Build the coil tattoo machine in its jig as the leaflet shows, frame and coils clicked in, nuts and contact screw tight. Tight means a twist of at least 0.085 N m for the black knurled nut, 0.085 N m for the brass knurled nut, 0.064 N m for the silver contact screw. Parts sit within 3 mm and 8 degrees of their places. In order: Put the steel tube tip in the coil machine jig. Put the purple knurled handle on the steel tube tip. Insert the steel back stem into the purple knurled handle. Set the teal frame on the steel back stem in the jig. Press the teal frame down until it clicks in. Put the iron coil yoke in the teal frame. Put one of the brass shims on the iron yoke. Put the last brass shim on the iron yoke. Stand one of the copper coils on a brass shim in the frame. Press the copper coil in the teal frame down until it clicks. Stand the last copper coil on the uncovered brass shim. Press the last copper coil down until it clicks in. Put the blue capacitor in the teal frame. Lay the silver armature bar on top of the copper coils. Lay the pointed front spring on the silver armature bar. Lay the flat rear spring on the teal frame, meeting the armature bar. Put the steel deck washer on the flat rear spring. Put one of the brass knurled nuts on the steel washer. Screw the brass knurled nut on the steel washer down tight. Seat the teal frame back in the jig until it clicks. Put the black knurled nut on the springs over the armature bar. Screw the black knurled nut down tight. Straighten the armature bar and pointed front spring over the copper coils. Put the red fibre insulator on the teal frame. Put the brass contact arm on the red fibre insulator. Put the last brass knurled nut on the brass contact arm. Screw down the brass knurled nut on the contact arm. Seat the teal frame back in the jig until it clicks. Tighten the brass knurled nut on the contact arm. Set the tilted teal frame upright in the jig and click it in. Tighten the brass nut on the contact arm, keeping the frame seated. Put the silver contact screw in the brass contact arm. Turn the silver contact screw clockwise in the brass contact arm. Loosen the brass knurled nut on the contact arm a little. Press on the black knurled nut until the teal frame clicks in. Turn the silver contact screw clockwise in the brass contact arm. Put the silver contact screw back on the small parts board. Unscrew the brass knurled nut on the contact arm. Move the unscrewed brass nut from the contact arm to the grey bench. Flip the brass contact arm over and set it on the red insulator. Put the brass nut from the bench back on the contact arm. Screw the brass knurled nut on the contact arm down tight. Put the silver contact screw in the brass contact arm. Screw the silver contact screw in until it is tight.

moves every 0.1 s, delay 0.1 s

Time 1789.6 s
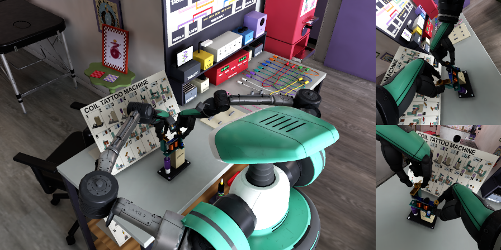C541 R490722497468590469425496566002t515535624i516560626m507544563r490543556l478542551e609691508 L473712487502600503460504409008t515469625i515437627m506456574r490460566l479461560e442668382

L499500500t500494500i501509499
Lt500498499i501506499
Lt500494498i501510497m501500499r500500499l500500499
Lt501490496i502513495m501500497r500500497l500500497
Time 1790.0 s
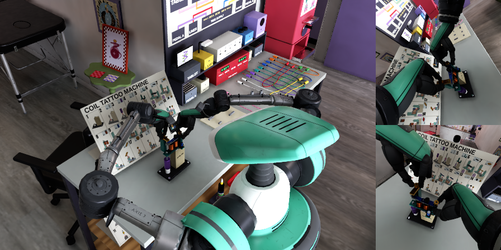C541 R490722497468590469425496566002t516535624i516560626m507544563r490543556l478542551e609691508 L473712487502600503460504409003t515467625i516442627m506456574r490460566l479461560e442668383

L499500499i502511496l501500497
Li502510496m500500497r500500497
Li502510496m500500497r500500497l501499497
Lm500500497
Li501510496m500500497r500500497
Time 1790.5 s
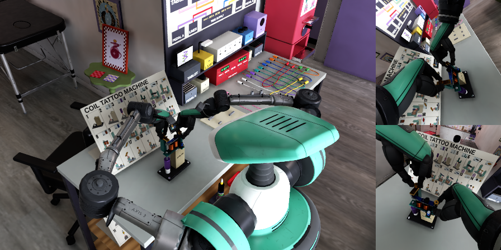C541 R490722497468590469425496566002t516535624i516560626m507544563r490543556l478542551e609691508 L474712487502600503460504409002t515467624i516444627m507456570r490460562l479461556e442668383

Li501510496m500500497r500500497l500500498
hold
Li502510496m500500497r500499497l500499498
hold
hold
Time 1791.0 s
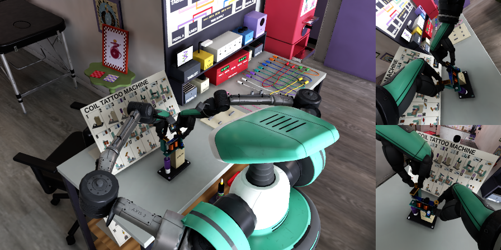C541 R490722497468590469425496566002t516535624i516560626m507544563r490543556l478542551e609691508 L474712487502600503460504409002t515467624i516444627m507456565r491459557l479459552e442668383

L500500499t502490497i501510496m500499498r499499499l500499499
hold
hold
Li502509496r500499499
Lt501490497i501508497
